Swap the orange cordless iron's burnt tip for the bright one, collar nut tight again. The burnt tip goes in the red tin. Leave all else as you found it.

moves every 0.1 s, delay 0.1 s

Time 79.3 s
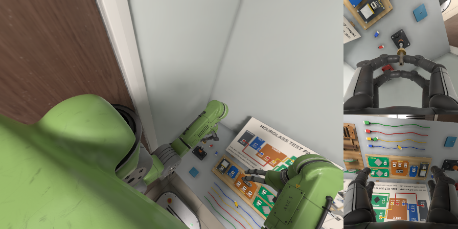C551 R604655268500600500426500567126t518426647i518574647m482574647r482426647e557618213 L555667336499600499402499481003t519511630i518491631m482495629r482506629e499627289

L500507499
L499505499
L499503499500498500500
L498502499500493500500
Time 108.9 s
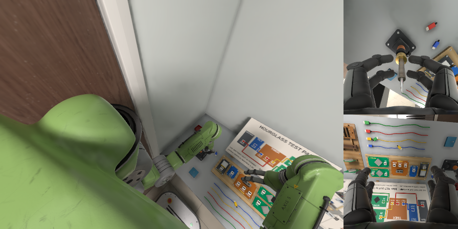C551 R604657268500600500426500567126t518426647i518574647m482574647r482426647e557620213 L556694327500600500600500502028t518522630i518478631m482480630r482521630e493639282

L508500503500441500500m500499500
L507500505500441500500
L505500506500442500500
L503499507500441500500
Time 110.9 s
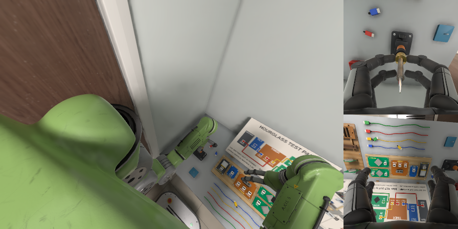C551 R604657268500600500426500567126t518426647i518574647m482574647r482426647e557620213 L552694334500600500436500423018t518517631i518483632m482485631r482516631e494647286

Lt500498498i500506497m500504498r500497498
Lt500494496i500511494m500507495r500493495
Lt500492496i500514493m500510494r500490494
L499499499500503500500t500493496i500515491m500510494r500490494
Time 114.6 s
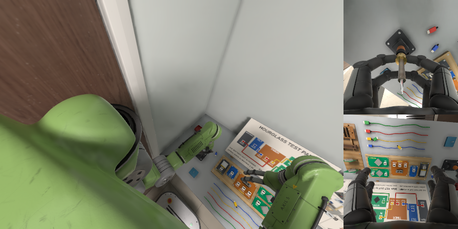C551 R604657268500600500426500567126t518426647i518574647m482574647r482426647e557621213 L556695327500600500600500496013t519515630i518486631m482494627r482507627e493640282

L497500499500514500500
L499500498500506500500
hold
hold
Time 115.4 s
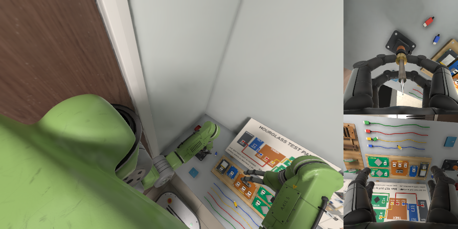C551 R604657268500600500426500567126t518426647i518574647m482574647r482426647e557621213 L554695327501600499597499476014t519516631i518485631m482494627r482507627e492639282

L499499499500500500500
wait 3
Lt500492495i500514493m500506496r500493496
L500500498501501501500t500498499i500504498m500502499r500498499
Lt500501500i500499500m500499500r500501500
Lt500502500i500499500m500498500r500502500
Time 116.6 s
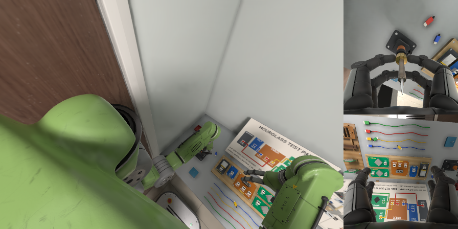C551 R604657268500600500426500567126t518426647i518574647m482574647r482426647e557621213 L554695327500600500597500475020t519519631i518483632m482491628r482510628e492639282

L500493499t500506500i500492499m500486502r500513502
L499487499i500496500r500509502
L499482499500498500500m500495501
L500476499500496500500t500505501i500495500m500492501r500508501
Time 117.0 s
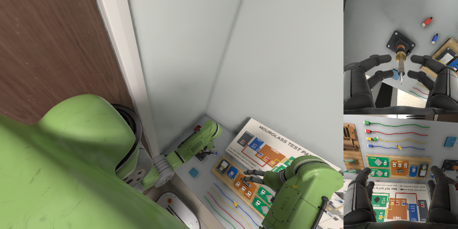C551 R604657268500600500426500567126t518426647i518574647m482574647r482426647e557621213 L555692327500600500597500476036t519526631i518474631m482477630r482523630e492638282

L500468499500492500500
L501461499500488500500t499504499
L500457500500486500500
L497456502499486500500t500500499
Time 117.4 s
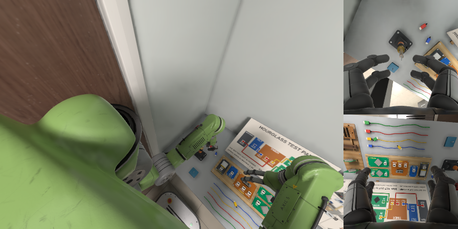C551 R604657268500600500426500567126t518426647i518574647m482574647r482426647e557621213 L555678327501600501599499489045t518531631i518470631m482470631r482530631e493634283

L488462506499487501500
L480470510500488501500
L480481509500492501500
L485489507499495501500
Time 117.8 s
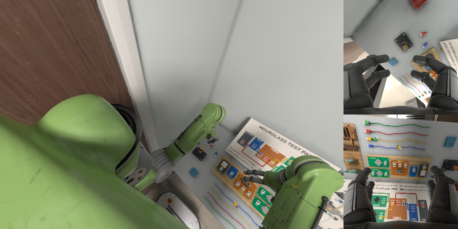C551 R604657268500600500426500567126t518426647i518574647m482574647r482426647e557621213 L550663330501600501600499507045t519531630i518469631m482470631r482530631e493627284

L492495503
hold
Le497490497
Le497491497
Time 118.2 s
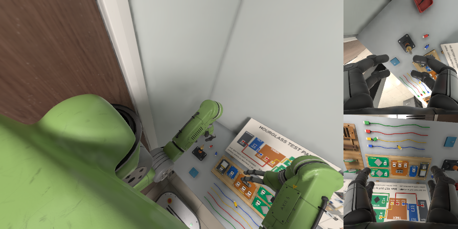C551 R604657268500600500426500567126t518426647i518574647m482574647r482426647e557621213 L547661331500600499600500510045t519531630i518469631m482470631r482530631e492624284

Re500501500 Le498493498
hold
hold
hold
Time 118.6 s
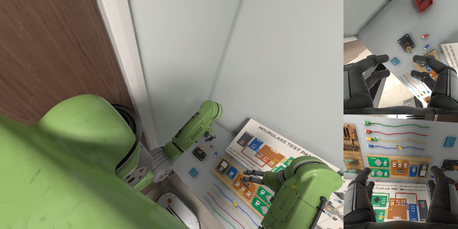C551 R604658268500600500426500567126t518426647i518574647m482574647r482426647e557622213 L547662331500600500600500510045t519531630i518469631m482470631r482530631e491623284

hold
hold
hold
hold
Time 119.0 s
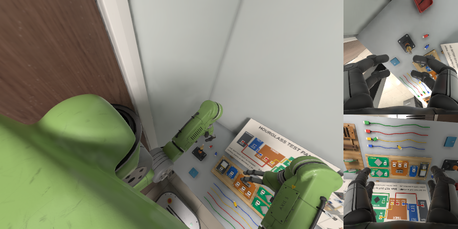C551 R604658268500600500426500567126t518426647i518574647m482574647r482426647e557622213 L547662331500600500600500510045t519531630i518469631m482470631r482530631e491623284

hold
hold
hold
hold
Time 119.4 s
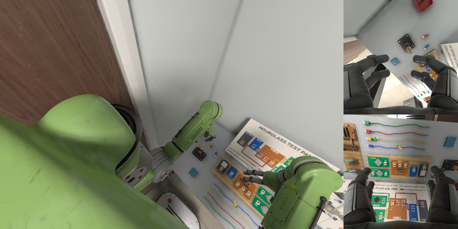C551 R604658268500600500426500567126t518426647i518574647m482574647r482426647e557622213 L547662331500600500600500510045t519531630i518469631m482470631r482530631e491623284

done
